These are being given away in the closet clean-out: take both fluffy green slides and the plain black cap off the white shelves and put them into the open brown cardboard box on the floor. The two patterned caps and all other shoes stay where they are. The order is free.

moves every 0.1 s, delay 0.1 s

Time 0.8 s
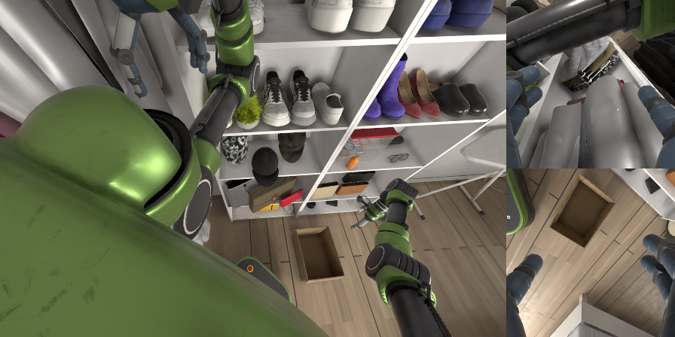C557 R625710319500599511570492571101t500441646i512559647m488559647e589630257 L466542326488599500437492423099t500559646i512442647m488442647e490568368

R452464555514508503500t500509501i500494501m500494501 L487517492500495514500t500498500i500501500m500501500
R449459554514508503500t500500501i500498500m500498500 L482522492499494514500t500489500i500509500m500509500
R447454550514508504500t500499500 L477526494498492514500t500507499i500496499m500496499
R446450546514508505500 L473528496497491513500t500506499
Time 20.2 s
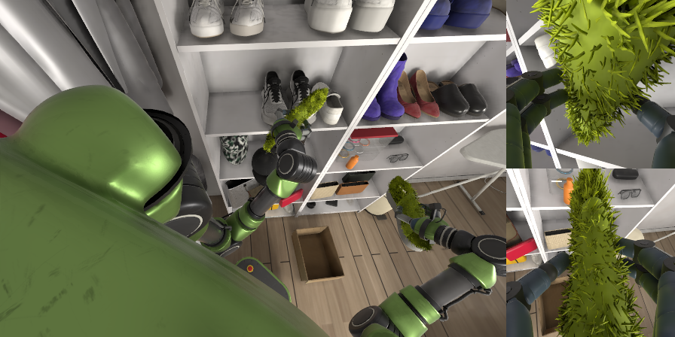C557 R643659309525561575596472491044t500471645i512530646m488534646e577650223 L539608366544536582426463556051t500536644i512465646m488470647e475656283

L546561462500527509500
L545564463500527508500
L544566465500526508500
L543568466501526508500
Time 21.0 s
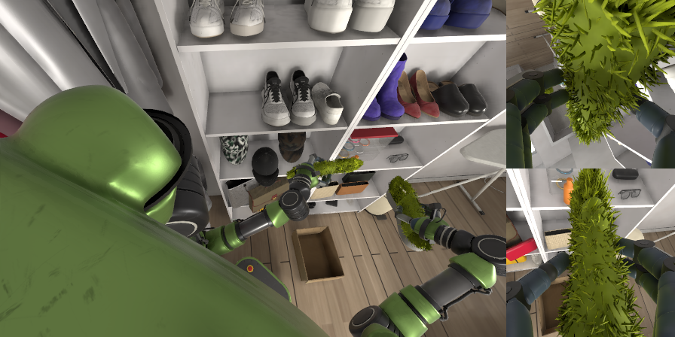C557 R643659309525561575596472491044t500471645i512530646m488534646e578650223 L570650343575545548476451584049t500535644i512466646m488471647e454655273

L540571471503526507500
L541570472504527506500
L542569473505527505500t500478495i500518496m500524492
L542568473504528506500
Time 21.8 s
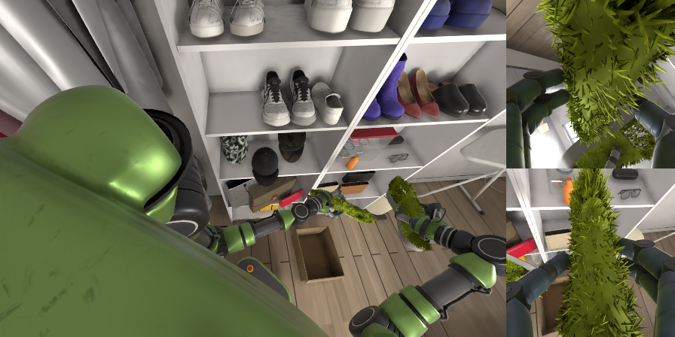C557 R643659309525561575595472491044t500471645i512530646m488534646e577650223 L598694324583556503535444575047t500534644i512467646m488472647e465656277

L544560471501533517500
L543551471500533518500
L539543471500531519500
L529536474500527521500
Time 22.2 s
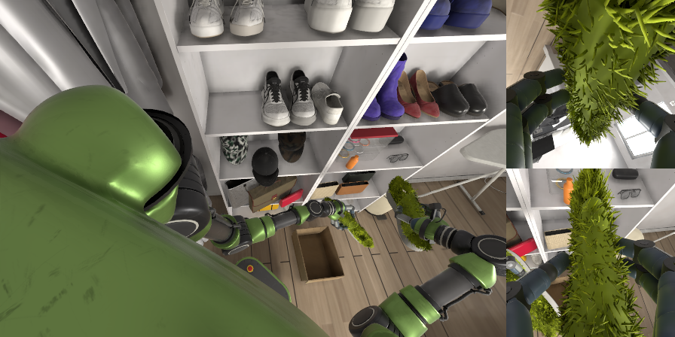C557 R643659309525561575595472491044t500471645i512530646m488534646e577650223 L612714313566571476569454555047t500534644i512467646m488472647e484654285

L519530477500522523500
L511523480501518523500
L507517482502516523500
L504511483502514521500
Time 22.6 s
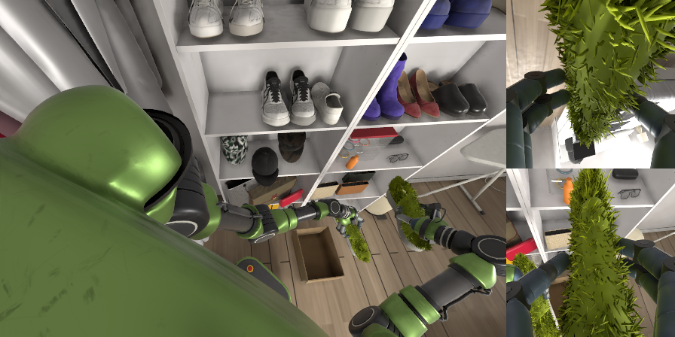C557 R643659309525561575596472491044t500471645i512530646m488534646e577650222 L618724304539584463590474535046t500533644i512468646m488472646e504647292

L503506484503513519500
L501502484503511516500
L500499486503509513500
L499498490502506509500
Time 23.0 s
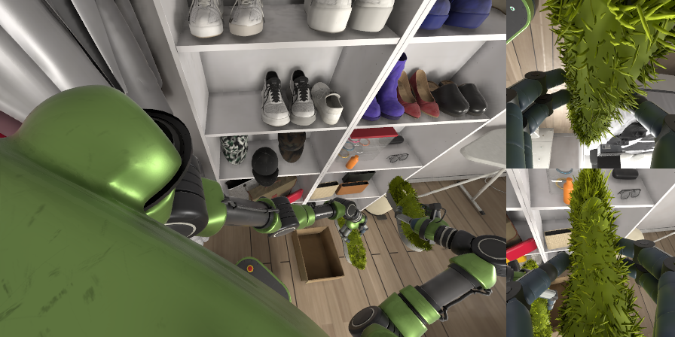C557 R643659309525561575596472491044t500471645i512530646m488534646e577650223 L619727299515591461598493521046t500533644i512468646m488473646e519638294

hold
hold
Lt500477494i500518495m500525492
hold
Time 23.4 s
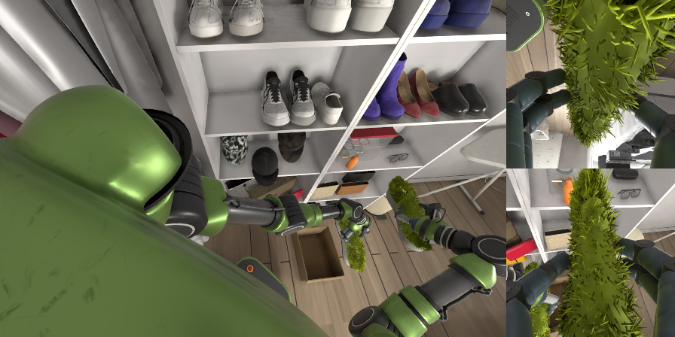C557 R643659309525561575596472491044t500471645i512530646m488534646e577650223 L619727297508592462599498517046t500533644i512468646m488473646e524634295

hold
hold
hold
L498497500
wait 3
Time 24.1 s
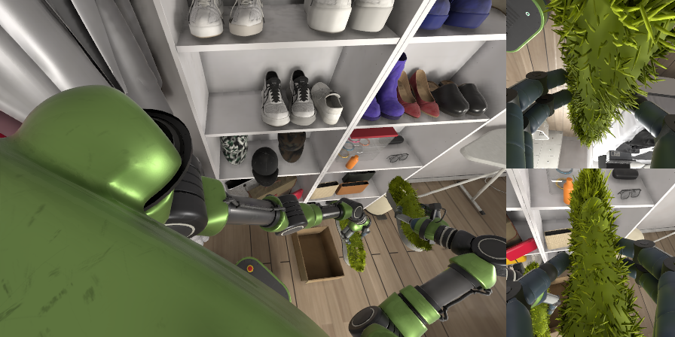C557 R643659309525561575596472491044t500471645i512530646m488534646e577650223 L619727297508592462599498517044t500533644i512469646m488474646e524634294

hold
R498500499 L498500500
R498503499e502504501 L498503500e502503502
R498508500e502508501 L498507500e502507501
R498512500e502513501 L498511500e501513501
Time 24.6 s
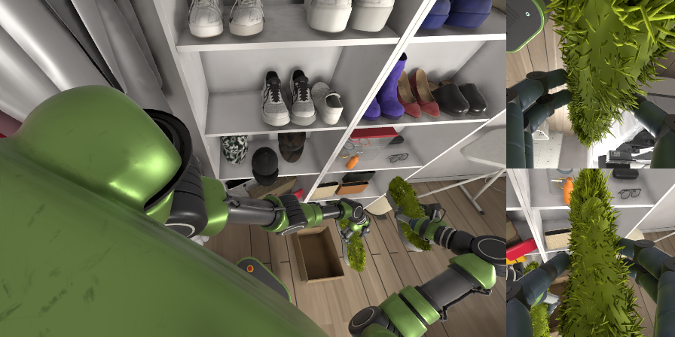C557 R643659309525561575596472491044t500471645i512530646m488534646e577650223 L619727298508592462599498517044t500533644i512470646m488474646e525633295

R498515500e502517501 L498515500e501517501
R498519500e502521501 L498519500e501520501
R498524500e502524501 L498523500e503522501
R498528500e501526501 L498527500e505521502
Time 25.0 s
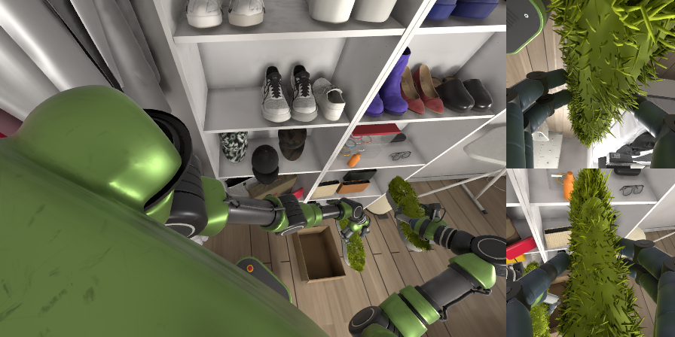C557 R643659309525561575596472491044t500471645i512530646m488534646e577650223 L619727298508592462599498517044t500533644i512470646m488474646e524633295

R498531499e500527500 L498531500e509518503
R498530499e500527500 L498530499e509519503
R499527499e501526501 L499527500e506521502
R499525500e502526501 L498524499e502525501
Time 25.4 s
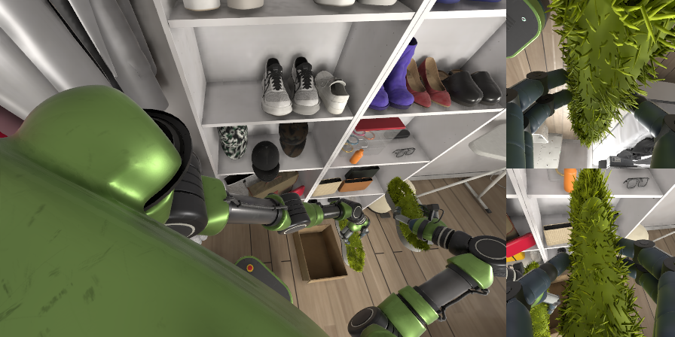C557 R643661309525561575596472491044t500471645i512530646m488534646e576650222 L619729298508592462599498517044t500533644i512470646m488474646e526631295

R498524500e502526501 L498524500e502525501
R498525500e502526501 L498524500e502525501
R498526499e502526501 L498525500e503524502
R498525499e502526501 L498525500e502525501
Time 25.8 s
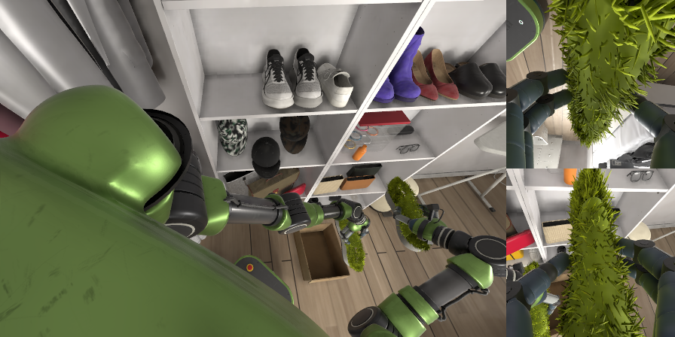C557 R643661309525561575596472491044t500471645i512530646m488534646e576650222 L619729298508592462599498517044t500533644i512470646m488474646e526631295

R498526499e502526501 L498525500e502525501
R498525500e502526501 L498524500e501526501
R498524500e502526501 L498524499e501526501
R498524500e502526501 L498524499e501526501
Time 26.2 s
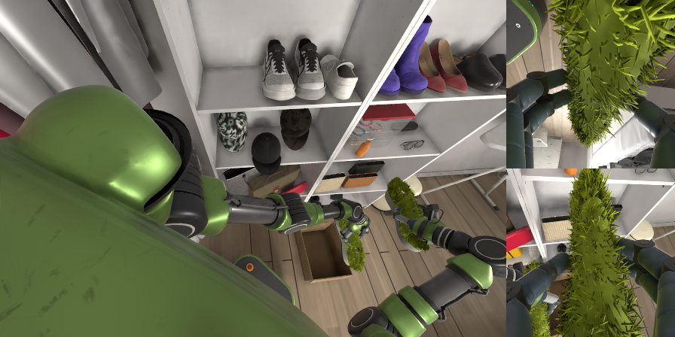C557 R643661309525561575596472491044t500471645i512530646m488534646e576650222 L619729298508592462599498517044t500533644i512470646m488474646e526631295

R498524500e502526501 L498524499e501526501
R499524500e502526501 L498524500e501526501
R499526500e502526501 L498525500e503524502
R499524499e502526501 L498524500e501525501
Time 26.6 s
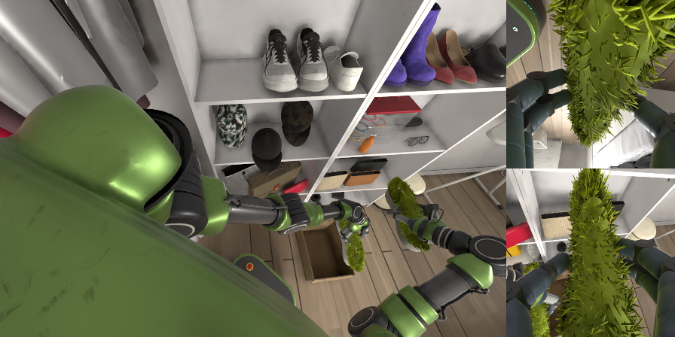C557 R643660309525561575596472491044t500471645i512530646m488534646e576650222 L619729298508592462599498517044t500533644i512470646m488474646e526631295

R498524499e502526501 L499524500e501525501
R498526499e501527501 L499525500e502525501
R498526500e501527501 L498526499e502526501
R498526500e502527501 L498525499e501526501
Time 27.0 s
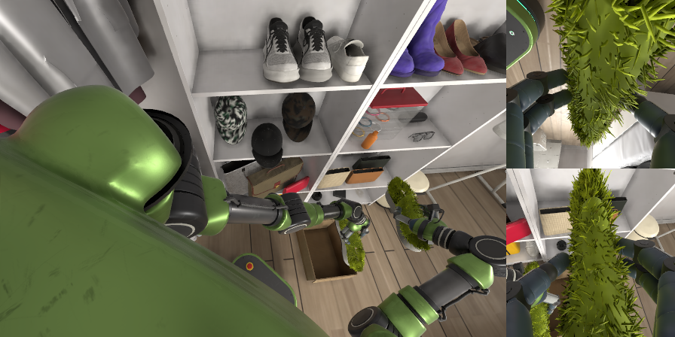C557 R643660309525561575596472491044t500471645i512530646m488534646e576650222 L619729298508592462599498517044t500533644i512470646m488474646e526631295

R499525500e502526501 L498524500e501526501
R499524500e502526501 L498524500e501526501
R499526499e501526501 L498525500e503524502
R498526499e501526501 L498525500e503524501
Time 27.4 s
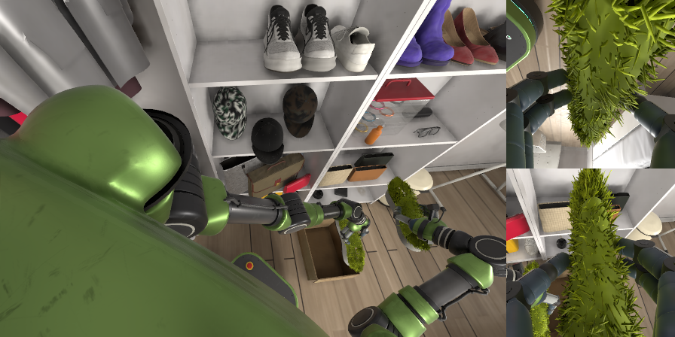C557 R643660309525561575596472491044t500471645i512530646m488534646e577650222 L619729298508592462599498517044t500533644i512470646m488474646e526631295

R498525499e501526501 L499524500e502524501
R498525500e501526501 L499525500e502524501
R498524500e502526501 L499524500e501526501
R499525500e502526501 L499524500e501526501
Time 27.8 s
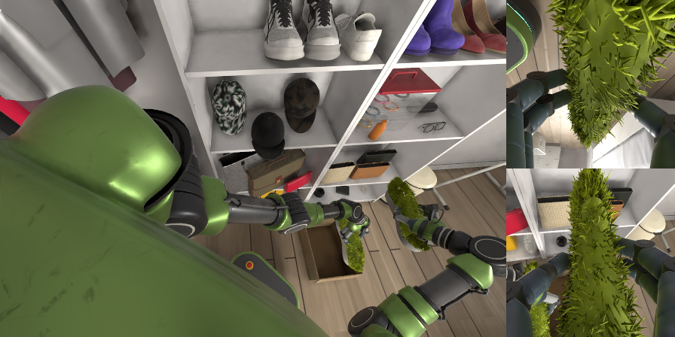C557 R643661309525561575596472491044t500471645i512530646m488534646e576650222 L619729298508592462599498517044t500533644i512470646m488474646e527631295

R499525500e502526501 L499524500e500527501
R499525500e502527501 L498525500e500527501
R498526499e501527501 L498526499e501526501
R498526499e501527501 L498526499e502525501
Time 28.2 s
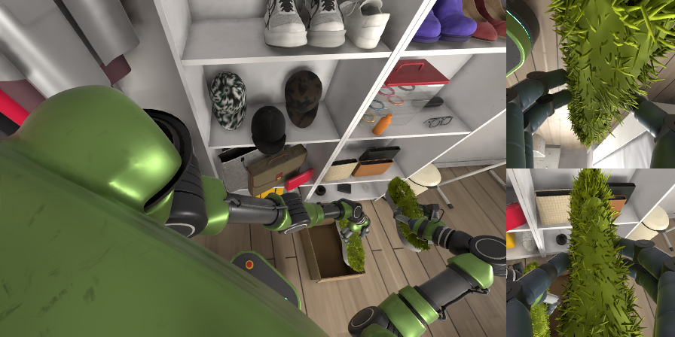C557 R643660309525561575596472491044t500471645i512530646m488534646e577649223 L619729298508592462599498517044t500533644i512470646m488474646e527631295

R498526499e501527501 L498525499e502525501
R499525500e502526501 L499524500e501526501
R499525500e502527501 L499525500t500478495i500516496m500524491e501526501
R499525500e502527501 L499525500e500527501
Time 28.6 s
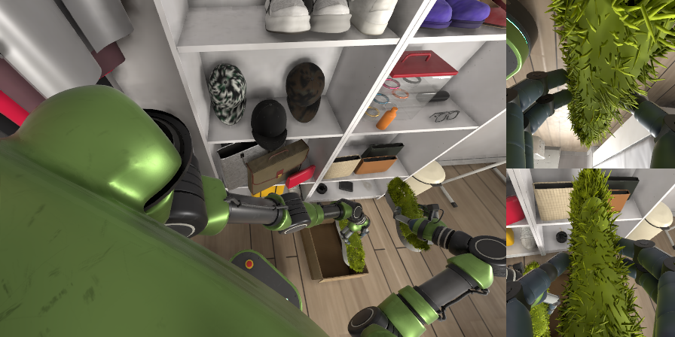C557 R643661309525561575596472491044t500471645i512530646m488534646e577650222 L619729298508592462599498517044t500533644i512470646m488474646e527631295

R499525500e502527501 L498525500e500528501
R499523500e502526501 L498522500e497530500
R498520500e503526502 L498519500e495532499
R498516499e503522502 L499515500e495527499
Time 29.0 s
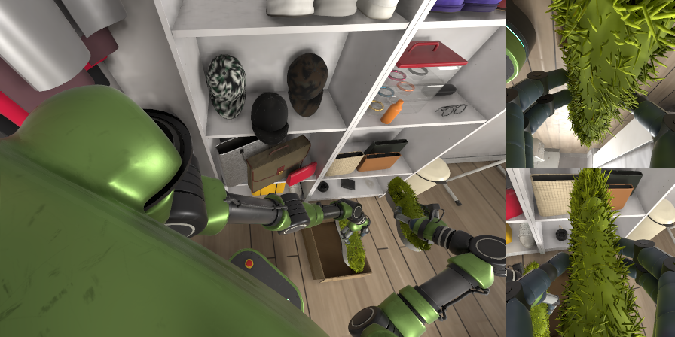C557 R643660309525561575596472491044t500471645i512530646m488534646e577649223 L619728298508592462599498517043t500533645i512470646m488474646e526631295

R498512499e502516501 L499511500e498518500
R499507500e502509501 L499507500e501509501
Le502503501
hold
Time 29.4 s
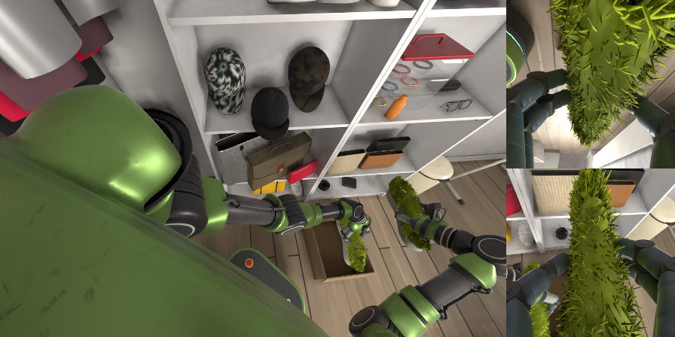C557 R643659309525561575596472491044t500471645i512530646m488534646e577650223 L619727298508592462599498517043t500533645i512470646m488474646e525634295

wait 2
R499500499 L499499500
R499503499e501504501 L499502500e501503501
R499507499e501508501 L499506499e501507501
R498511500e501512501 L499510499e501512501
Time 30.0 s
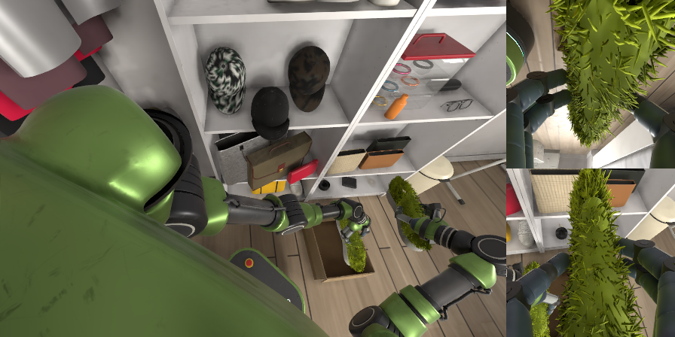C557 R643659309525561575596472491044t500471645i512530646m488534646e577650223 L619727298508592462599498517043t500533645i512470646m488474646e525633295

R498515500e501516501 L499514499e501516501
R498519500e501520501 L499518500e501520501
R499523500e501524501 L499523500e502523501
R499527500e501526500 L499527500e504523502
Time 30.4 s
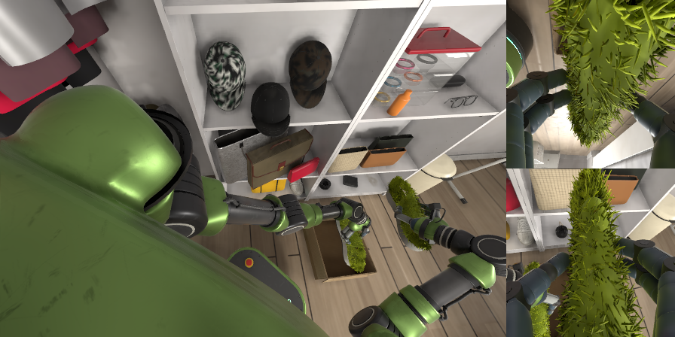C557 R643659309525561575596472491044t500471645i512530646m488534646e577649223 L619727298508592462599498517043t500533645i512470646m488474646e525633295

R499530500e500527500 L499531500e507520503
R499531499e500527500 L499531500e508519503
R499529499e500527500 L499528500e506522502
R499526499e501527500 L499526500e502525501
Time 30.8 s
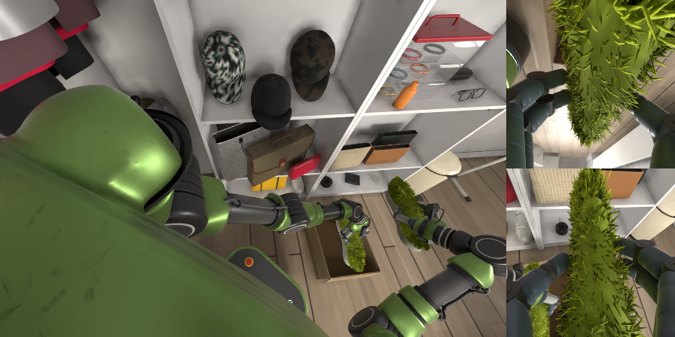C557 R643660309525561575596472491044t500471645i512530646m488534646e577649223 L619729298508592462599498517043t500533645i512470646m488474646e526631295

R499526500e501527501 L498526500e502526501
R499525500e501527501 L499525500e501527501
R499525500e501527501 L499525500e501527501
R499526500e501527501 L499525500e501526501
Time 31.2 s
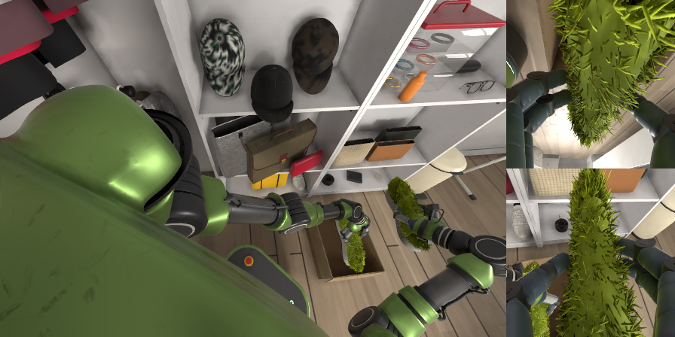C557 R643660309525561575596472491044t500471645i512530646m488534646e577649223 L619729298508592462599498517043t500533645i512470646m488474646e527631295

R499525500e501527501 L498525500e501526501
R499525500e501526501 L499524500e500526501
R498526499e501527500 L499525500e502525501
R498526499e501527500 L499526500e502525501
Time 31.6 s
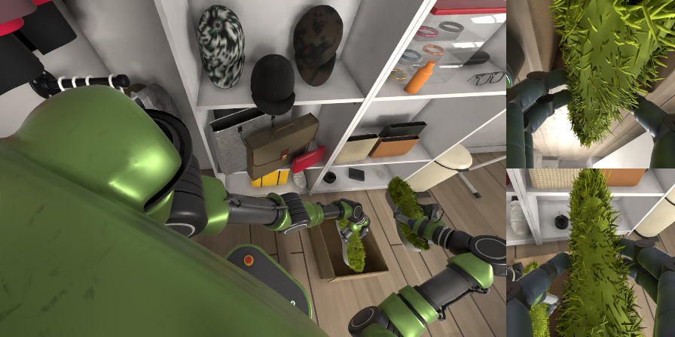C557 R643660309525561575596472491044t500471645i512530646m488534646e577649223 L619729298508592462599498517043t500533645i512470646m488474646e527631295

R499525499e501527501 L499525500e501526501
R499524500e502527501 L499524500e500527501
R499526500e501527501 L499526500e502525501
R499526500e501527501 L499526500e502525501
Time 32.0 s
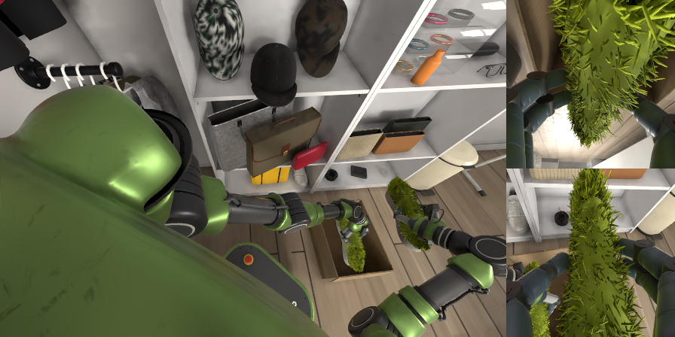C557 R643660309525561575596472491044t500471645i512530646m488534646e577650223 L619729298508592462599498517043t500533645i512470646m488474646e527631295

R499527500e501527501 L499526500e502526501
R499525500e501527501 L500524500e500527500
R499525500e501527501 L499524500e500528500
R499524500e501527501 L499524500e500527500
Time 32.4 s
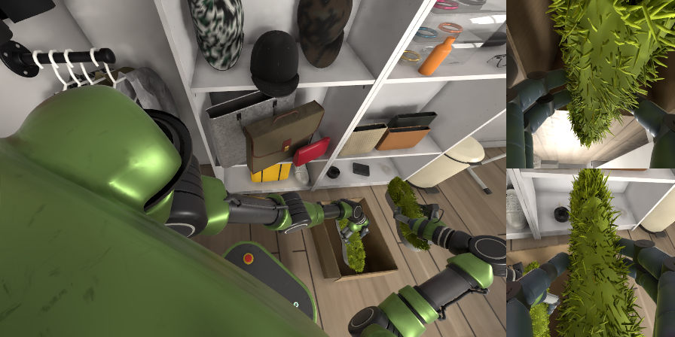C557 R643661309525561575596472491044t500471645i512530646m488534646e577649223 L619729298508592462599498517043t500533645i512470646m488474646e527631296

R499526499e501527500 L499526499e502525501
R499526499e501527500 L499526499e502525501
R499526499e501527500 L499525500e501526501
R499524500e501526501 L499524500e499527500
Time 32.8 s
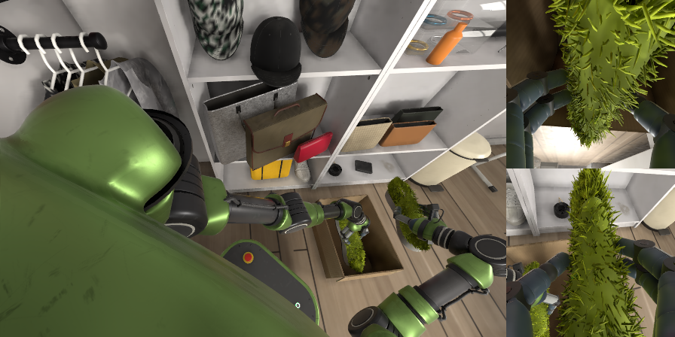C557 R643661309525561575596472491044t500471645i512530646m488534646e577650223 L619729298508592462599499517043t500533645i512470646m488474646e527631296

R499525500e501526501 L499525500e501525501
R499524500e501526501 L499525500e501526501
R499525500e501527501 L499525500e501526501
R499525500e501527501 L500525500e501526501
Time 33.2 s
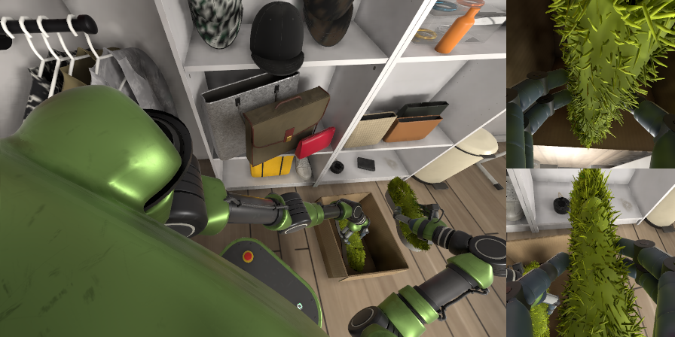C557 R643661309525561575596472491044t500471645i512530646m488534646e577650223 L619729298508592462599498517043t500533645i512470646m488474646e527631295

R499525500e501527501 L499525500e500527501
R499525500e501527501 L500524500e500527500
R500526500e501527501 L499525500e500527501
R500526500e501527501 L499525500e501526501
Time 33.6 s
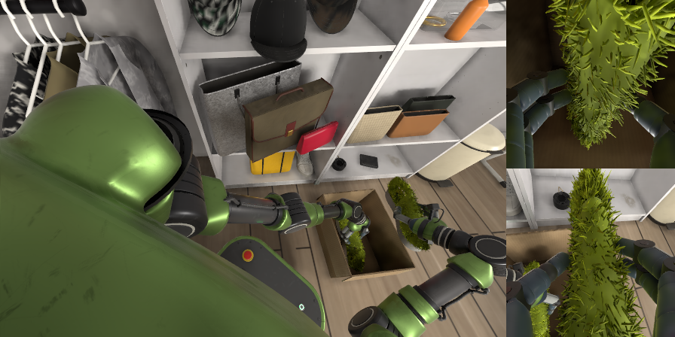C557 R643660309525561575596472491044t500471645i512530646m488534646e577649223 L619729298508592462599498517043t500533645i512470646m488474646e527631295

R500525499e501526500 L499525500e500526501
R499525499e501526500 L500524500e501526501
R499525499e501527500 L500525500i500515496m500525490e501526501
R499525500e501527501 L499525500e500528500
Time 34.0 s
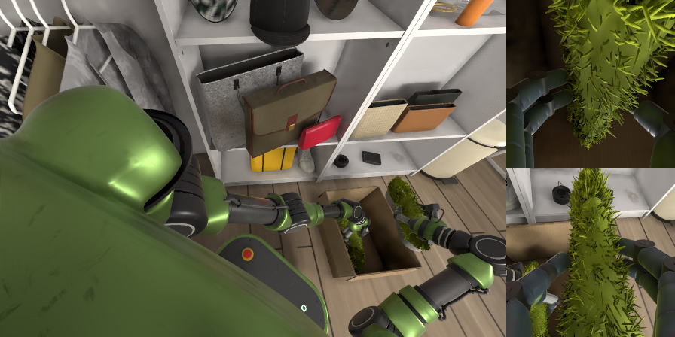C557 R643660309525561575596472491044t500471645i512530646m488534646e577649223 L619729298508592462599498517043t500533645i512470646m488474646e527631296

R499524500e501527501 L499524500e498529500
R499521500e502526501 L499521500e495532499
R499517500e502523501 L500517500e494529499
R499512500e502518501 L500512500e497521499
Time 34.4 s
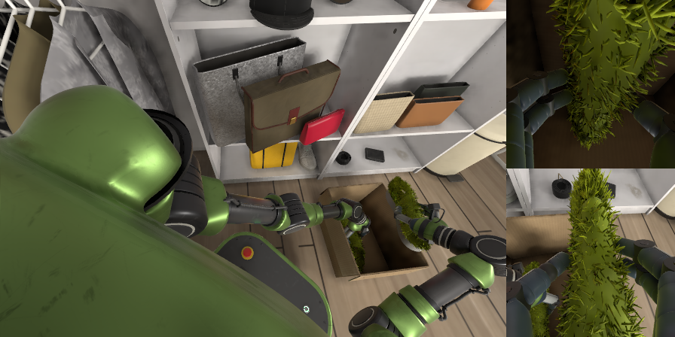C557 R643660309525561575596472491044t500471645i512530646m488534646e577649223 L619728298508592462599498517043t500533645i512470646m488475646e526631295

R500508500e501511501 L500507500e499512500
Le501505501
hold
hold
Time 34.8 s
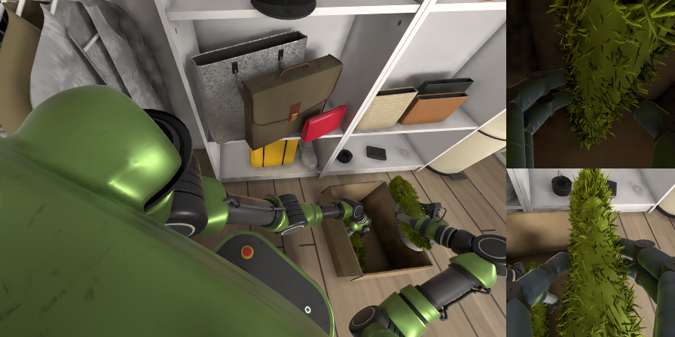C557 R643659309525561575596472491044t500471645i512530646m488534646e578650223 L619727298508592462599498517043t500533645i512470646m488475646e525634295

hold
L500499500t500489498i500508498m500513496
Lt500501500i500501500m500501500
Lt500501500i500498500m500499500
Lt500502500i500497500m500498500
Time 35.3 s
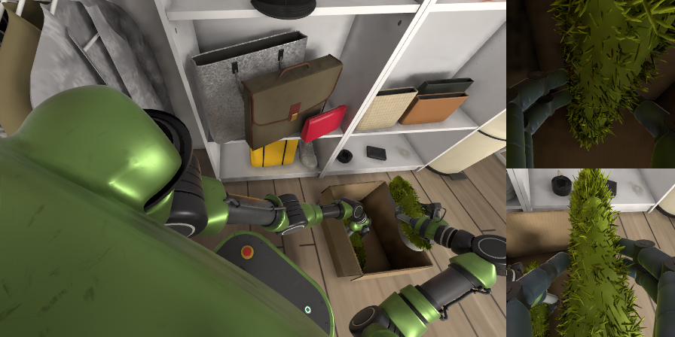C557 R643659309525561575596472491044t500471645i512530646m488534646e578650223 L619727298508592462599498517046t500535645i512470646m488473647e525633295

Lt500503500i500495500m500497500
L499499500t500507500i500492500m500489499
Lt500516500i500484501m500480500
Lt500519500i500484501m500481500
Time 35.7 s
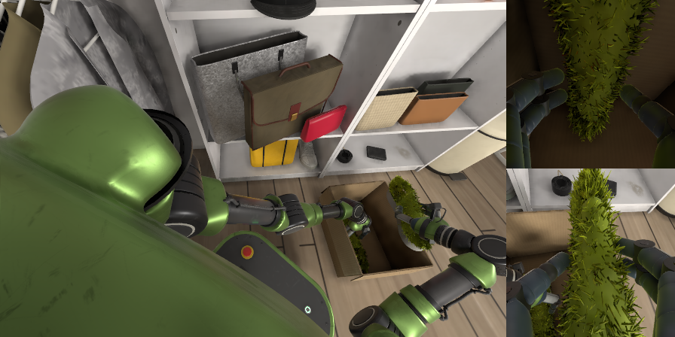C557 R643659309525561575596472491044t500471645i512530646m488534646e578650223 L619727298508592462599498517058t500540645i512464646m488466647e525633295

Lt500511500m500487500
Lt500502500
Ri500480495
hold
L500496500
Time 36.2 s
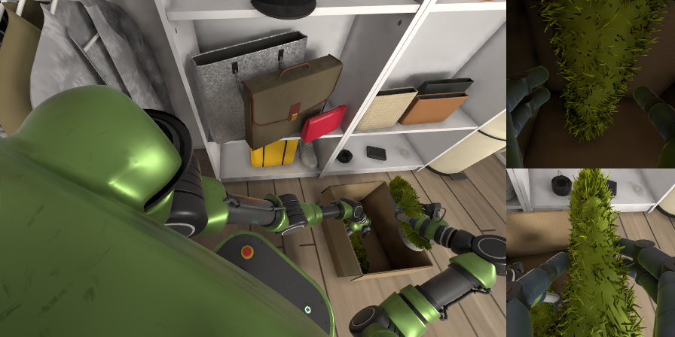C557 R643659309525561575596472491044t500471645i512530646m488534646e578650223 L619727298508592462599498517085t500552645i512450647m488450647e525633295

L501491500499501499500
L502483502
L502477505500500498500
L503469512502499497500
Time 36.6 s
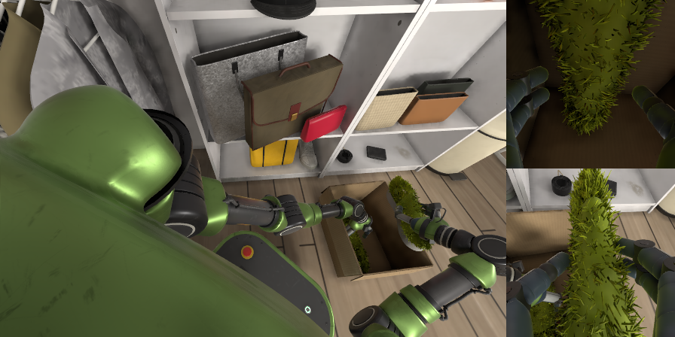C557 R643659309525561575596472491044t500471645i512530646m488534646e578650223 L620724298508592461599498516085t500552645i512450647m488450647e524634295

L503462523503497494500
L502457536505497492500
L501454548506496491500
L498451556506497491500
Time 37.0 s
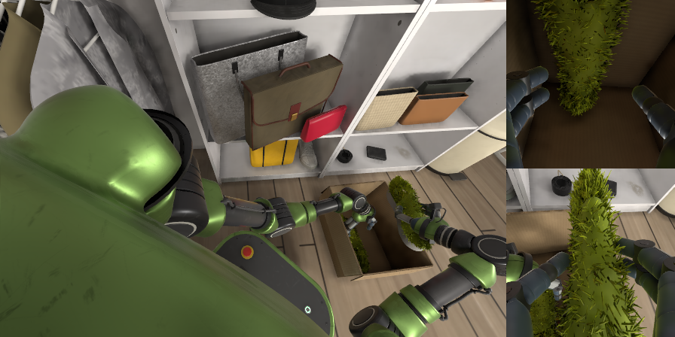C557 R643659309525561575596472491044t500471645i512530646m488534646e578650223 L621712306516592465598491519085t500552645i512450647m488450647e517639295

L494447559506498493500
L486442550506502494500
L478435534506506494500
L466438512506510494500
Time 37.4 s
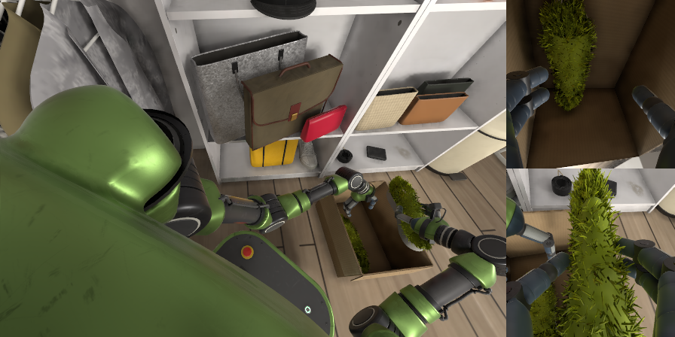C557 R643659309525561575596472491044t500471645i512530646m488534646e578650223 L619695324524593472596481519085t500552645i512450647m488450647e512642299

L452449492506513495500
L442466479506514496500
L437483473506514496500
L438495473505512497500
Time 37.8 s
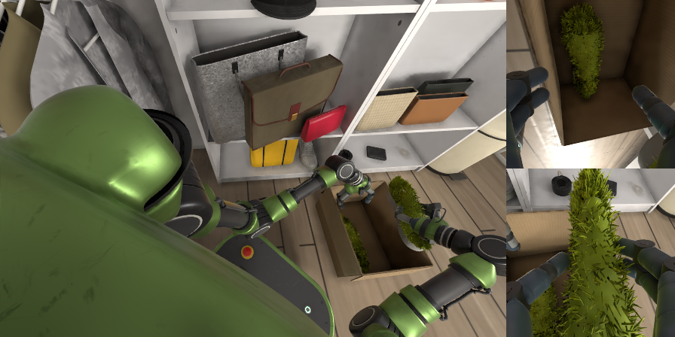C557 R643659309525561575596472491044t500471645i512530646m488534646e578650223 L604679323526593476596474504085t500552645i512450647m488450647e500648296

L441501474504510498500
L447503476503509498500
L452503478503508499500
L458503481503507499500
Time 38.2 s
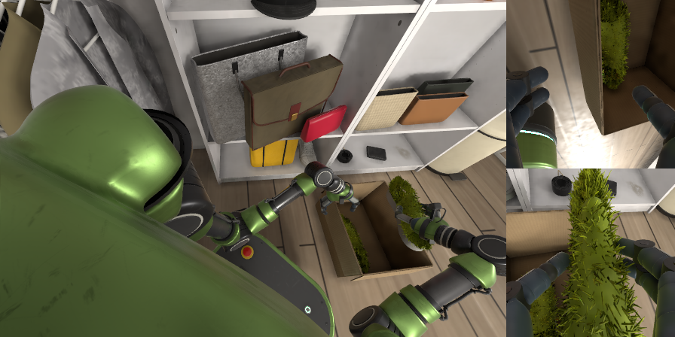C557 R643659309525561575596472491044t500471645i512530646m488534646e578650223 L585679315527594478595471492085t500552645i512450647m488450647e484654288

L464502484502506499500
L470502486502505499500
L475501488
L481501491501503500500
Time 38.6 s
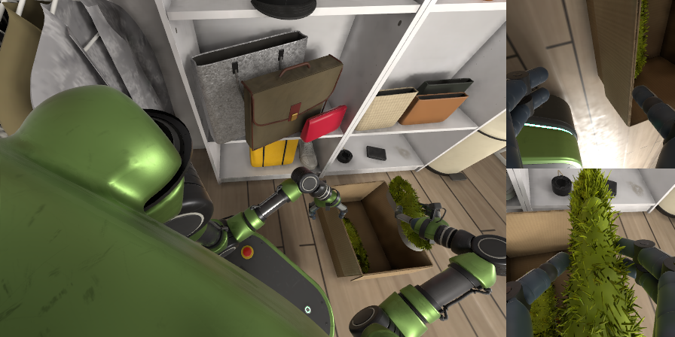C557 R643659310525561575596472491044t500471645i512530646m488534646e578650223 L574680310527594479594470485085t500552645i512450647m488450647e473656282

L489500495
hold
hold
hold
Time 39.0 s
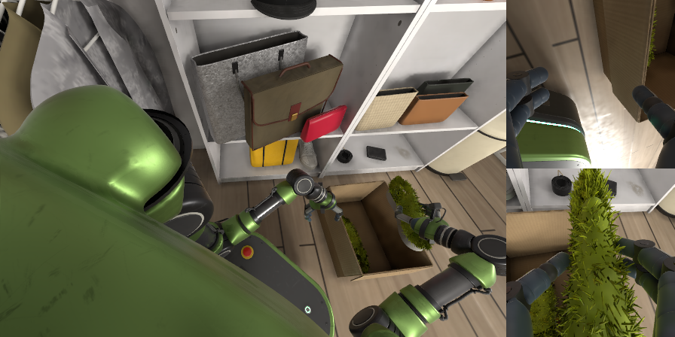C557 R643659310525561575596472491044t500471645i512530646m488534646e578650223 L570680308526594479594470483085t500552645i512450647m488450647e469656279

hold
hold
L500500500
L501500500
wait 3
R496508499499499501500
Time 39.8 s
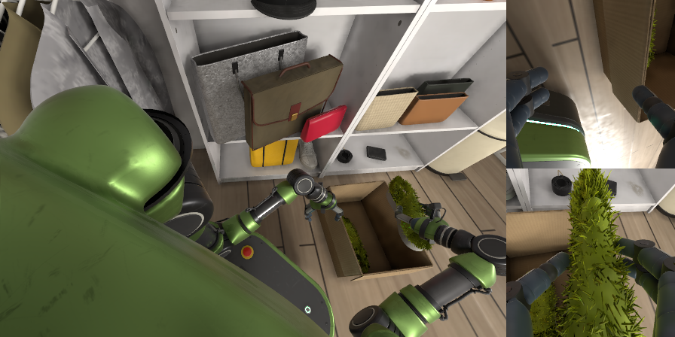C557 R643659310525561575596472491044t500471645i512530646m488534646e578650223 L570680308526594479594470482085t500552645i512450647m488450647e469656279

R493519499
R490532499498498502500
R488541498497497502500
R484549497496496502500
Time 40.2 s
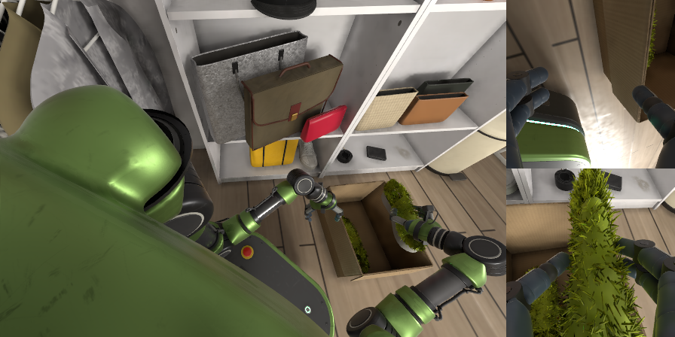C557 R641666309523562575596473493044t500471645i512530646m488534646e576651222 L570680308526594479594470482085t500552645i512450647m488450647e469656279

R480558496496496502500
R475565494496496503500
R471571492495495503500
R472575492495495503500
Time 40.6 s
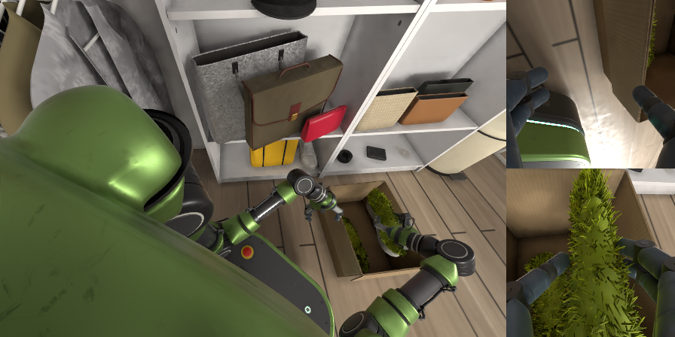C557 R635685308518566573597476498044t500471645i512530646m488534646e571653220 L570680308526594479594470482085t500552645i512450647m488450647e469656279

R478575495495495502500
R498565505495497500500
R520551516495498498500
R536534524497500496500
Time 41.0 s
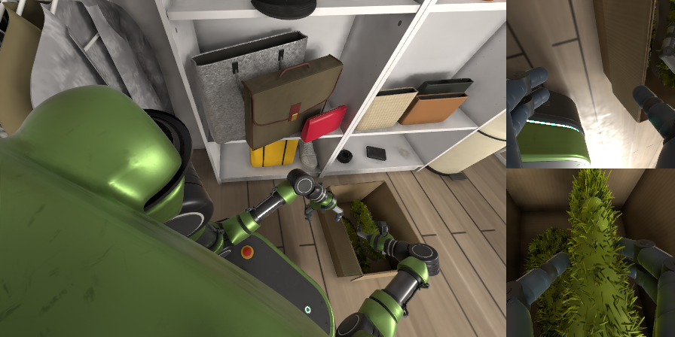C557 R630709308513570570597478504044t500471645i512530646m488534646e569653219 L570680308526594479594470482085t500552645i512450647m488450647e469656279

R540523525497500496500
R534519521
R525519515499500497500
R515520508
